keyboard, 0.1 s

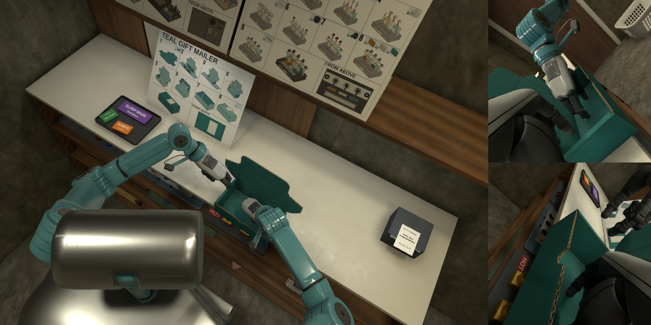R 88 1127 494, 19 97 15, -60 0 80, 28, tips 15 18 124, 15 77 125, 6 43 74. L -30 1051 578, 19 98 7, -86 13 50, 27, tips 15 -18 124, 16 -76 126, 7 -44 74. Base. Camera 1945, 4 85 53, 100 -5 0

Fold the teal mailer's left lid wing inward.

R> z11 L> a7 r3 w7 k2 q3 l3
